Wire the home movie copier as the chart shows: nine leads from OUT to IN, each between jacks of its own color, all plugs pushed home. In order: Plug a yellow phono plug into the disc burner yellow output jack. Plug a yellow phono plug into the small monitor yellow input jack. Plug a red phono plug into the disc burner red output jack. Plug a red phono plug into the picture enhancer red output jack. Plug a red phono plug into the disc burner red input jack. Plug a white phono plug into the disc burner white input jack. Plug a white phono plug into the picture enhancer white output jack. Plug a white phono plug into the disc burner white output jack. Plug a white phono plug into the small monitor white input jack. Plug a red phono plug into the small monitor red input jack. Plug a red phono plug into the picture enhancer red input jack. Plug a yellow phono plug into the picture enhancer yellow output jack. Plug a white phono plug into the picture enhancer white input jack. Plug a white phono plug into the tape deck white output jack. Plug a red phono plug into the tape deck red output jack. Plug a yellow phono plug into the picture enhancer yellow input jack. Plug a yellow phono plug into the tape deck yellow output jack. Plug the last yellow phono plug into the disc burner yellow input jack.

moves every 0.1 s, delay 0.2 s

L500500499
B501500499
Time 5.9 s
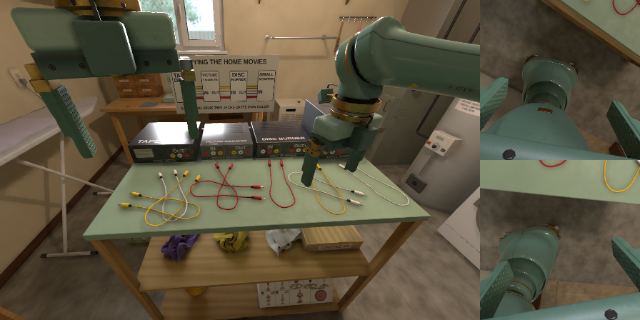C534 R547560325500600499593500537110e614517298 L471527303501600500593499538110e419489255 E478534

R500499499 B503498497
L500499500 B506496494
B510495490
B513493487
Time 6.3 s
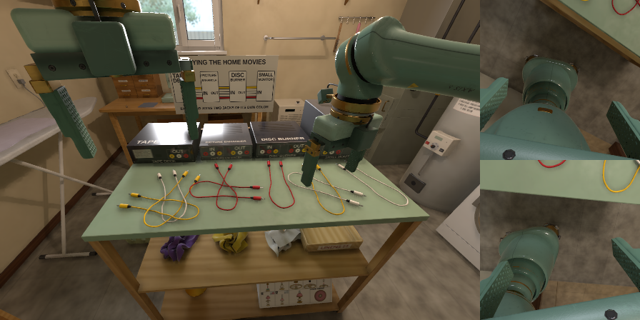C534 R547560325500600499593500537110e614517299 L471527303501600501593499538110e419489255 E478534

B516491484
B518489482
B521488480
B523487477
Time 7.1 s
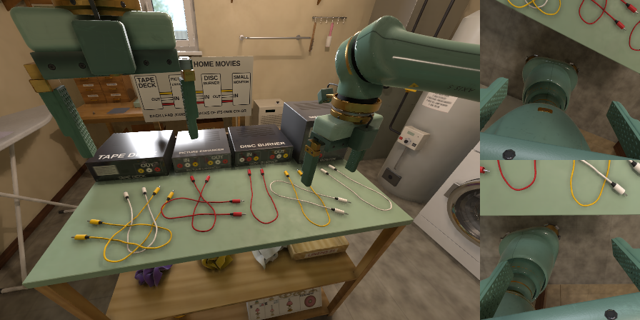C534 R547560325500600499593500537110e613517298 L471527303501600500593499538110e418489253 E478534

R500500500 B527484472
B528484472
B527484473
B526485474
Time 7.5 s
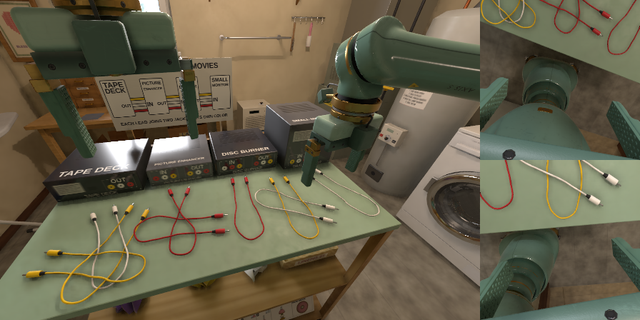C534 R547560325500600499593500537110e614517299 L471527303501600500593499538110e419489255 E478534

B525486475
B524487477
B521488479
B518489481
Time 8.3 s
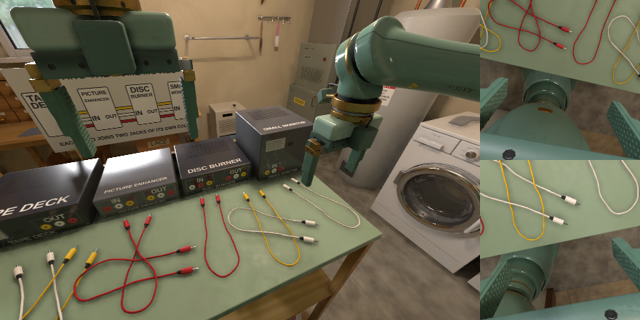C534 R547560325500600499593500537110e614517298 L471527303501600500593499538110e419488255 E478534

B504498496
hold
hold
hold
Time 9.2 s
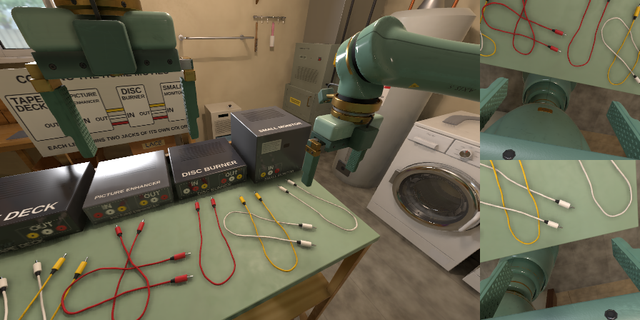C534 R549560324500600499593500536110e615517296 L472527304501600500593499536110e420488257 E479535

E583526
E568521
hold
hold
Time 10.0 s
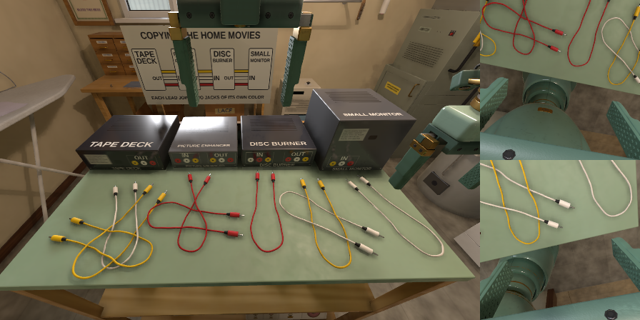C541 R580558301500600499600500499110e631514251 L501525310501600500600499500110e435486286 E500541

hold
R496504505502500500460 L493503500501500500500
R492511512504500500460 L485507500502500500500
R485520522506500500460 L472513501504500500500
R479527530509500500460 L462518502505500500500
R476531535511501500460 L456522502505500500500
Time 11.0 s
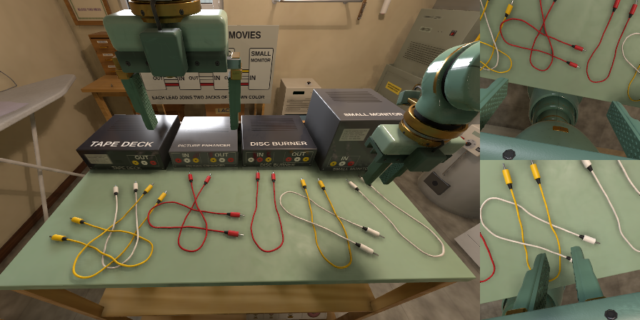C541 R568574320501598518600500498026e625517268 L479536312501599511600499499110e408494283 E500541

R475533538513501500500 L454523502506500500500
R475532537513500500500 L453523501506500500500
R477529534512500500500 L454523501506500501500
R483522526509500501500 L454523501507500501500
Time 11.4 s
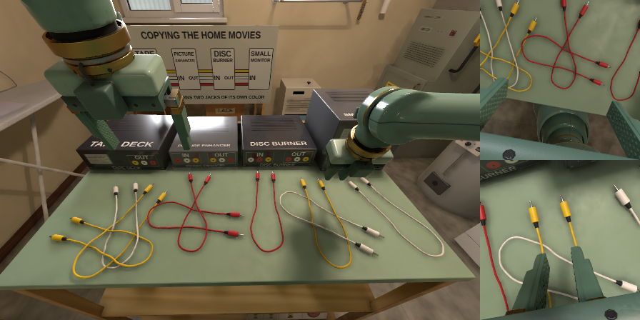C541 R557590337502594535600499497026e616522281 L457547313501598522600499499110e390502275 E500541

R489515518507500501500 L454523502507500500500
R494506509 L454522501507500500500
L454522501506500501500
R500499500 L454522502506500501500
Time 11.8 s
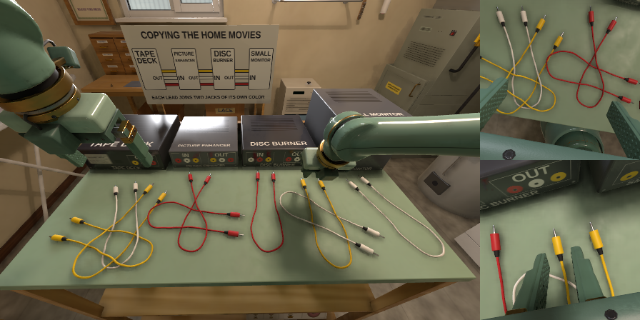C541 R551597345501590544600500497026e611527287 L440556314501595530600499499110e374514262 E500541

L455522502506500500500
L457522502507500500500
L460520502506500501500
L469515502505499501500
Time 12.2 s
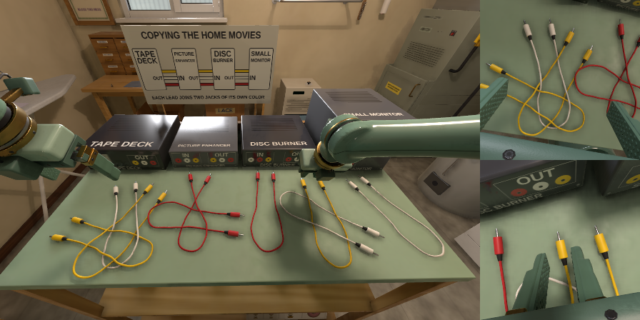C541 R551597346501590544600500497026e611527287 L419567315501592540600499499110e365529246 E500541

L479510501503499500500
L489505500
hold
hold
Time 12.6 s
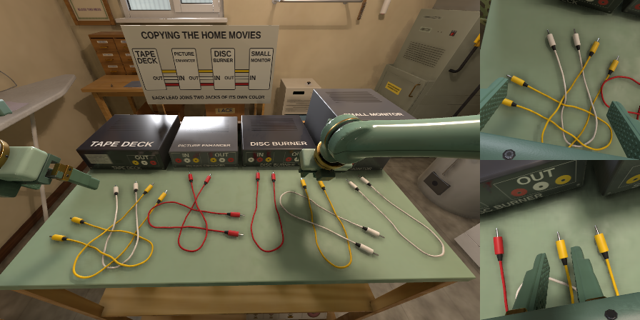C541 R551597346501590544600500497026e611527287 L409572315501590544600499499110e363537237 E500541

hold
L500499500
hold
L501498500
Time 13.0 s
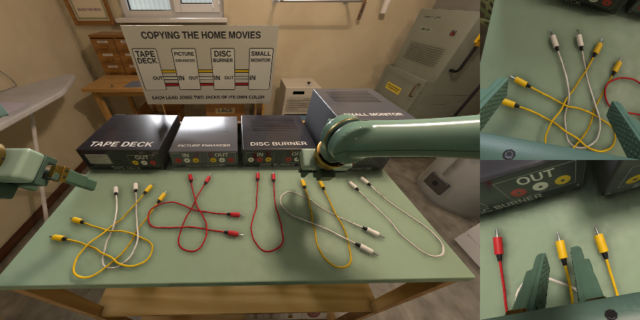C541 R551597346501590544600500497026e611527287 L409572316500590544600500499110e363537237 E500541

hold
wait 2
R500506501500499500497
R500513503
R500520505500498500500
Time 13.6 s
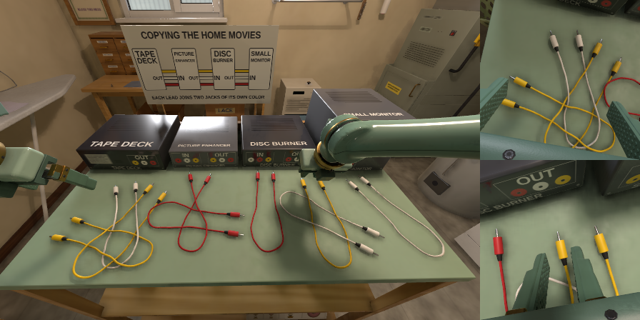C541 R551597346501590544600500498026e611528287 L409571316500590544600500499110e363536238 E500541

R500523506e496511505
R500522504501498500500e495510505
R500518502
R500513500
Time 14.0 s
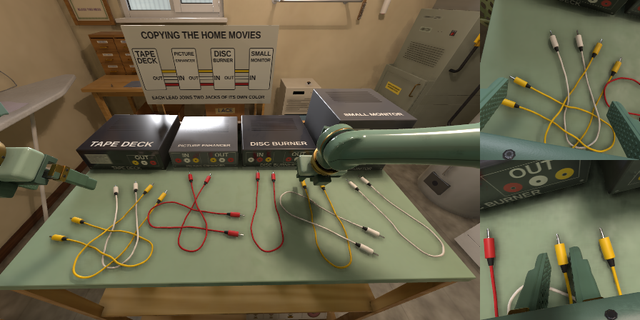C541 R551606348500590544600500500023e610532289 L409571316500590544600500499110e363536238 E500541

R500509499500500500500
hold
hold
R500501500500500500478
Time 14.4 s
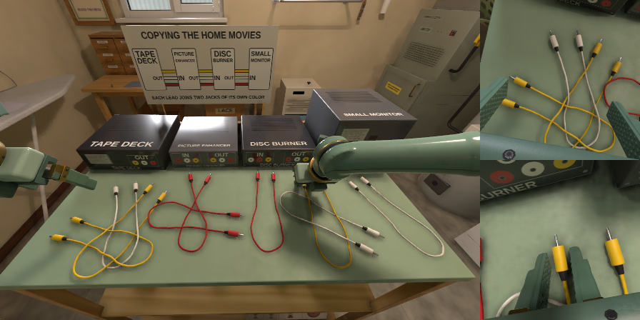C541 R551611348500589545600500501023e609534290 L409571316500590544600500499110e363536238 E500541

hold
hold
hold
hold
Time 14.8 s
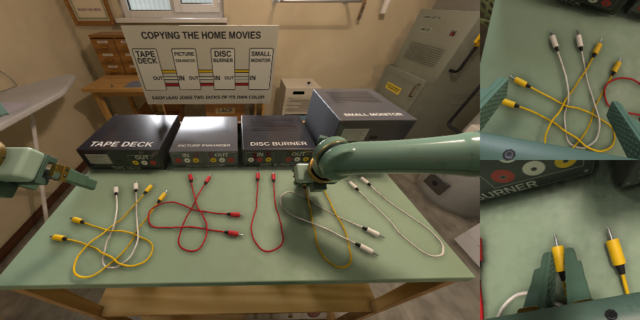C541 R551611349499589545600500501012e609534290 L409571316501590544600500499110e363536238 E500541

R501496500
R502489501
R505480508
R508476515
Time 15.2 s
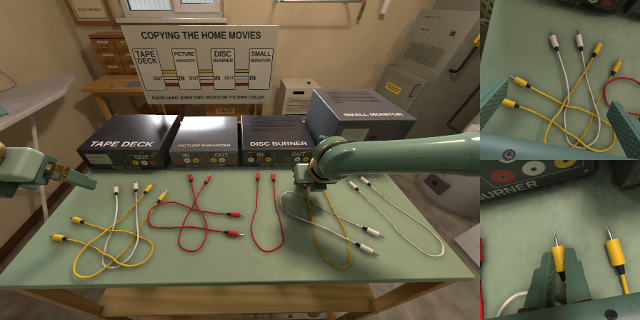C541 R551610348500589545600500501012e610534289 L409571316500590544600500499110e363536238 E500541

R512482520
R513492523
R511499519501501500500
R506502511
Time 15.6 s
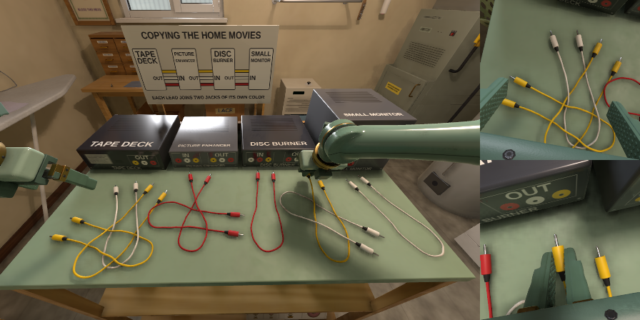C541 R555602357499590545600500501012e610531289 L409571316500590544600500499110e363536238 E500541

R503502505
hold
hold
hold
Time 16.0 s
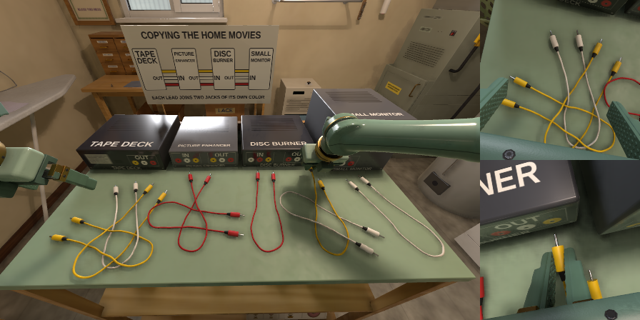C541 R557603360500589546600500500012e609532289 L409571316500590544600500499110e363536238 E500541

R500500500
R499500502501500500500
R499500504
R500500505501499500500
R500499506
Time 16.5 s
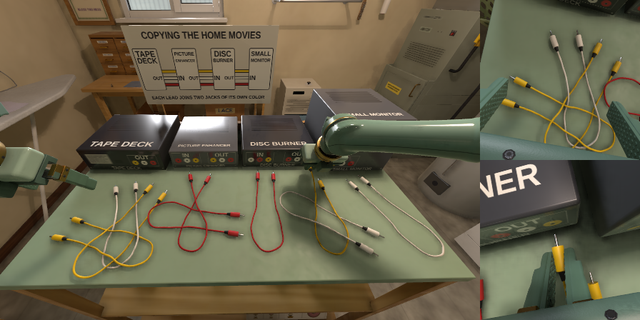C541 R557603361500589546600500500012e609532290 L409571316500590544600500499110e363536238 E500541

R500499506501500500500
R500499505
R500499505
R500499505
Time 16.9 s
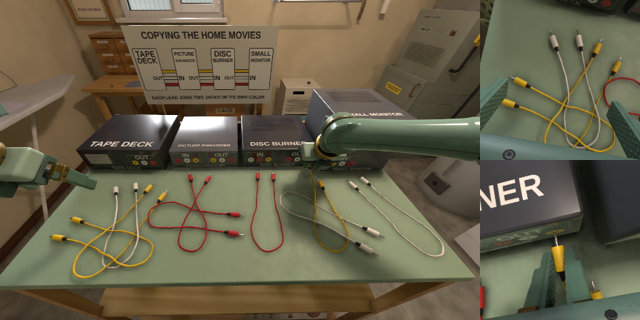C541 R557603363500588547600500501012e608533290 L409571316500590544600500499110e363536238 E500541

R500499505
R500499506501500500500
R500499507
R500499508502500500500
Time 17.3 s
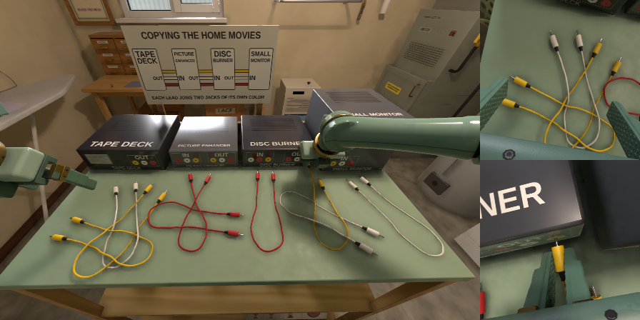C541 R557603366500588547600500501012e607533291 L409571316500590544600500499110e363536238 E500541

R500499508
R500499508
hold
hold
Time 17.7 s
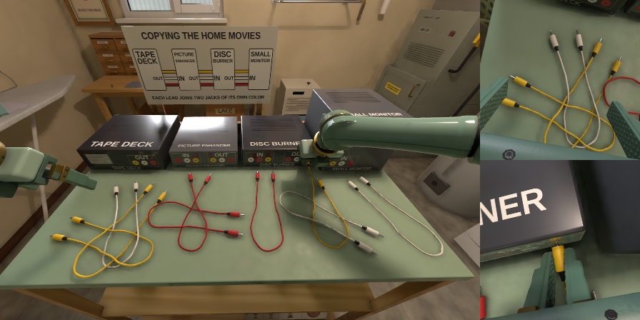C541 R557604367500588547600500501012e606534292 L409571316500590544600500499110e363536238 E500541

R500499504
hold
hold
hold
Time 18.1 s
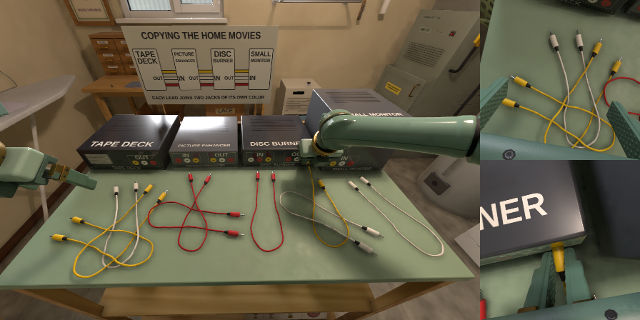C541 R557604367500588547600500500012e606534292 L409571316500590544600500499110e363536238 E500541

hold
R500499502
R500499500502500500510
R500499499501500500508
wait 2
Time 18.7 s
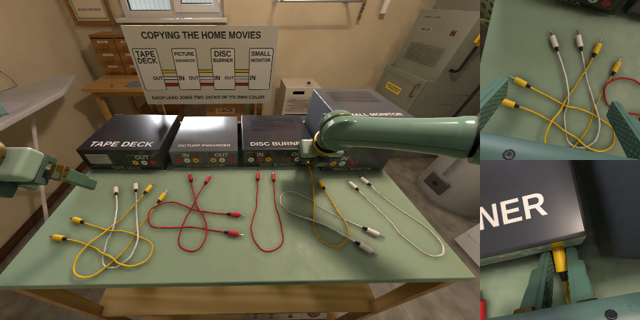C541 R557603367500588548600500500020e606534292 L409571316500590544600500499110e363536238 E500541

R500499499
R501495497
R502490493
R504485481500499500500
R508483471499498500500e519486483
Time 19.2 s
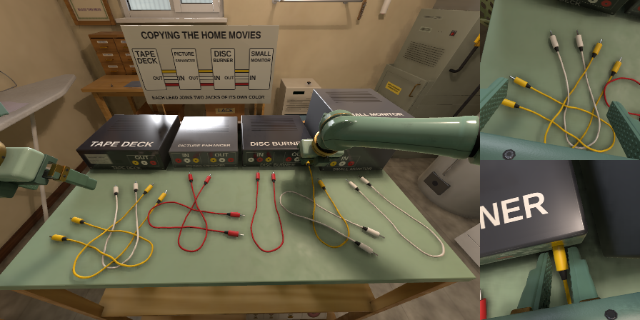C541 R557602366500588548600500500020e608533291 L409571316500590544600500499110e363536238 E500541

R513488466498498500500
R516495466497498500507
R515502470497498500500
R512506475498498500500
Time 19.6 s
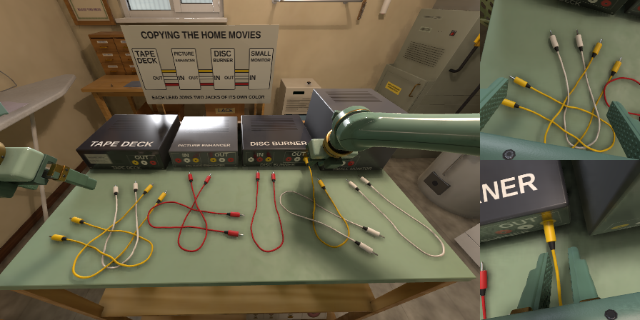C541 R561597354499588547600500503020e617529282 L409571316501590544600500499110e363536238 E500541

R508508482
R505507489
R502504494
hold
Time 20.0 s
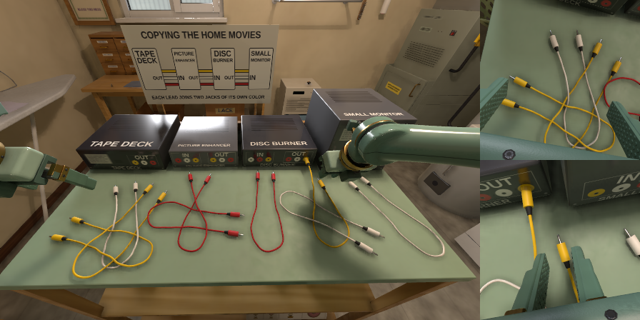C541 R565599345497589545600500505027e622530277 L409571316501590544600500499110e362536238 E500541

hold
hold
R500507503500497500496
R499514506500493500500
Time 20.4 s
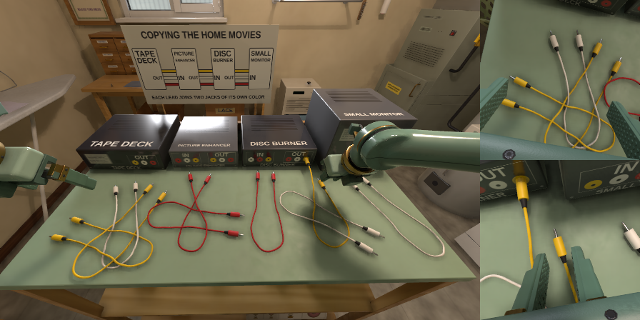C541 R566600344498589545600500505027e622531277 L409571316500590544600500499110e363536238 E500541

R499521507499492500500
R498522506500494500500
R499518504500496500500
R500512501
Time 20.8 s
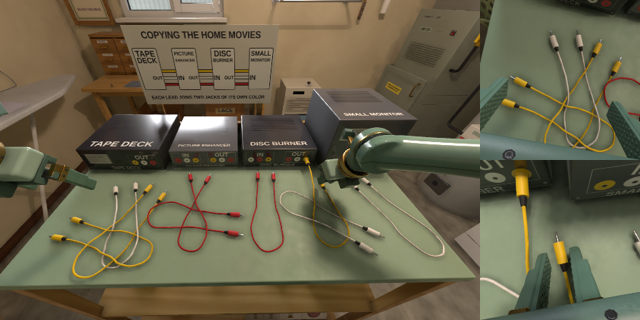C541 R565607347494590544599500514023e621535278 L409571316500590544600500499110e363536238 E500541

hold
R500502499
hold
R500500500500500500478
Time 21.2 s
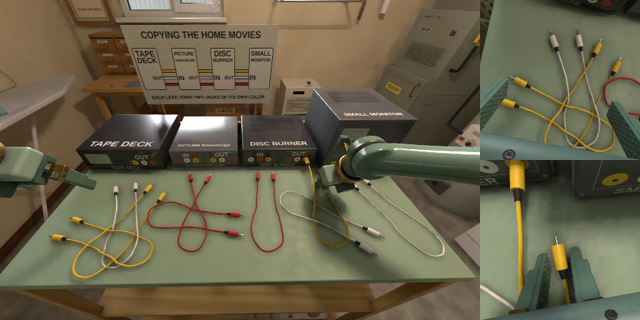C541 R565611347493590544599500516023e621536279 L409571316500590544600500499110e363536238 E500541

hold
hold
hold
R500497500
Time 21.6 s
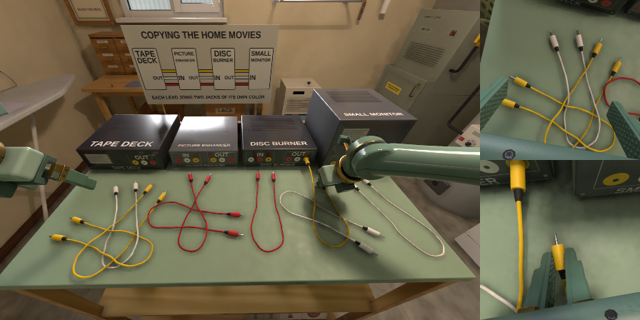C541 R565611347493590544599500516012e621536279 L409571316500590544600500499110e363536238 E500541

R500491499
R503482501501501500500
R508473504500503500500e503486495
R516471508500506500500e503484494
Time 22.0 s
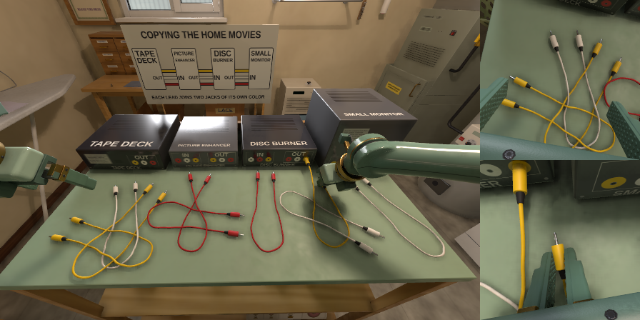C541 R566606348493589544599500515012e621535278 L409571316500590544600500499110e363536238 E500541

R524478512500509500500
R526492513501509500500
R523507511501507500500 L500500500
R517513508501505499500
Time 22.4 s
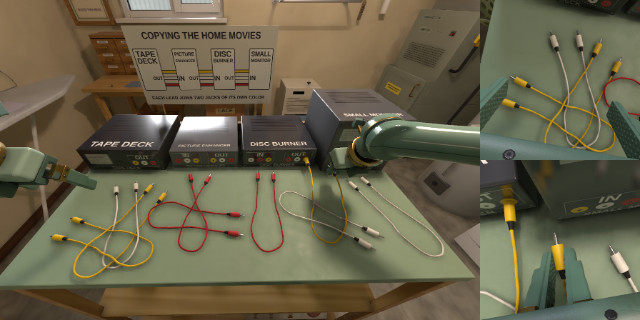C541 R574599352497589545600501505012e623531276 L409571316500590544600500499110e363536238 E500541

R510511504
R504506501
R502503500
hold
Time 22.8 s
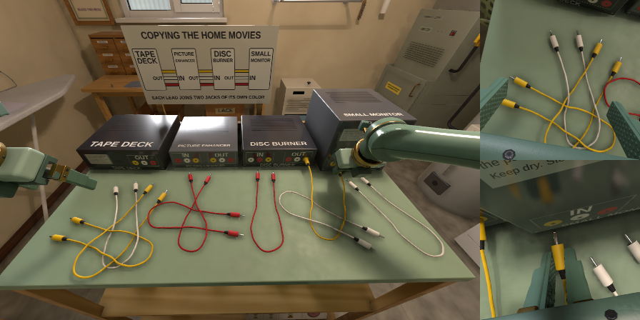C541 R579604355500589546600500501012e623534276 L409571316500590544600500499110e363536238 E500541

hold
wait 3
R500498499
hold
hold
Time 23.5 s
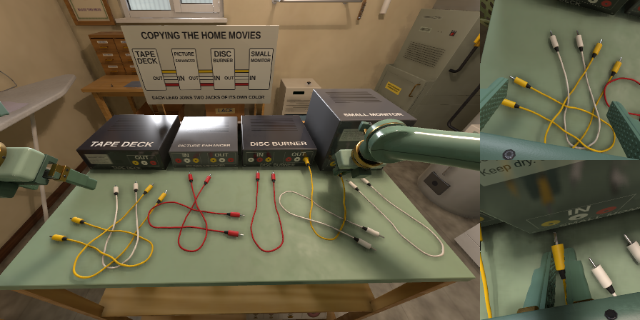C541 R579604355500589546600500501012e623534276 L409571316500590544600500499110e363536238 E500541

R500500500
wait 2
R499499501499500500500
R498499503498500500500
R498499505
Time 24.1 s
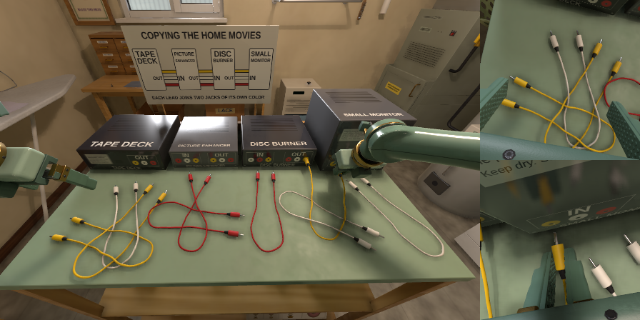C541 R579604355500589545600500501012e623533276 L409571316500590544600500499110e363536238 E500541

R499499505499501500500
R500499505
R501499505
R500500505
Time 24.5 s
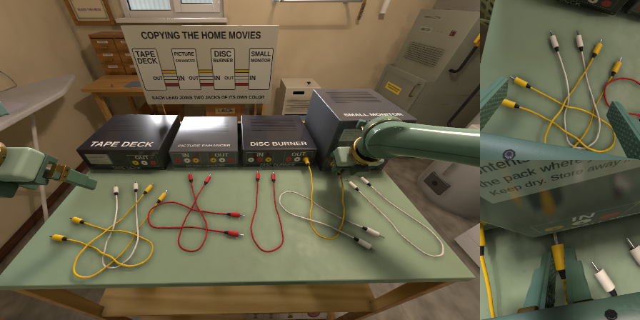C541 R578603357500590543600500500012e621533278 L409571316500590544600500499110e363536238 E500541

R500500505
R500499506501500500500
R500499507
R500499507502500500500
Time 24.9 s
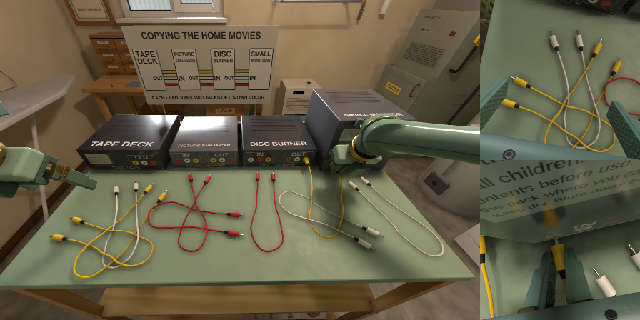C541 R578604359500590543600500500012e620533280 L409571316500590544600500499110e363536238 E500541

R500499507
R500499509
R501499510
hold
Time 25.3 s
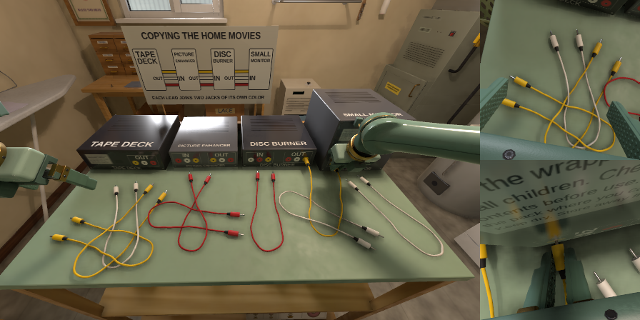C541 R578604361500590543600500500012e619534281 L409571316500590544600500499110e363536238 E500541

hold
R500499503
R500499500502500500510
R500499500502500500507
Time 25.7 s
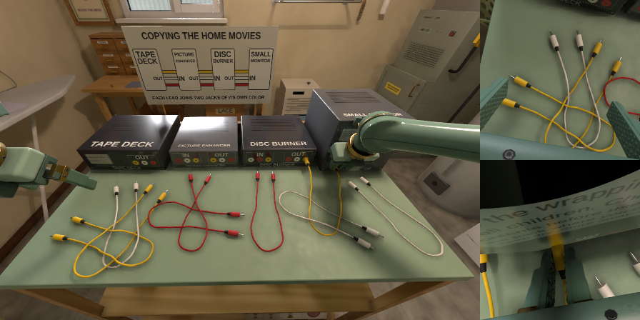C541 R578604361500590543600500500012e619534281 L409571316500590544600500499110e363536238 E500541

R500500499
hold
R500499499
R499494499
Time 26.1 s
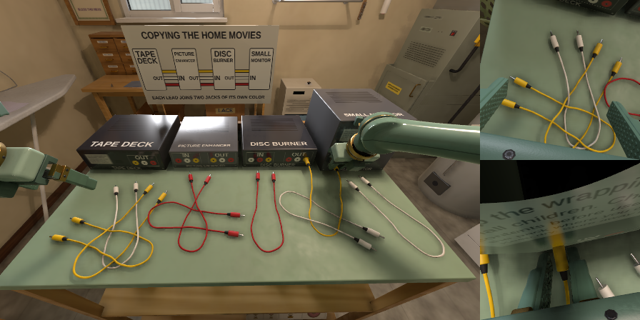C541 R578603361500589545600500500019e619534280 L409571316500590544600500499110e363536238 E500541

R495489498
R485485497500501500500
R472483496
R459487497500502500500e481486517
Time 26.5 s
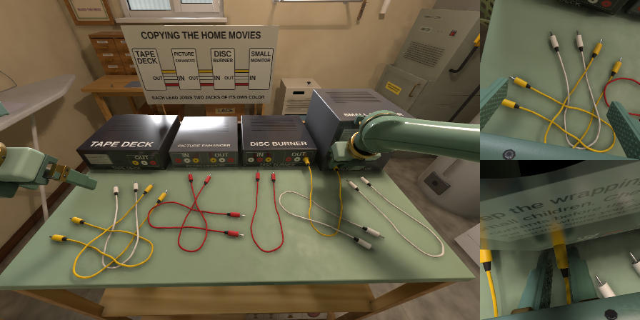C541 R577601360500589545600500500019e619532280 L409571316500590544600500499110e362536238 E500541

R450493497500503500507e473487523
R446497497500503500500e468490525
R445498497500502501500e464491525
R445499496500502501500e461492524
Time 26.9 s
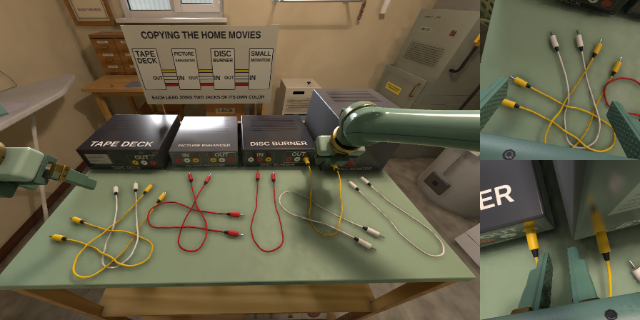C541 R556596359502589545600499496026e609527289 L409571316500590544600500499110e363536238 E500541

R445500495500503500500e460495522
R445500495500503500500e458497520
R447501495500502501500e457497517
R454503495500502501500e462499513
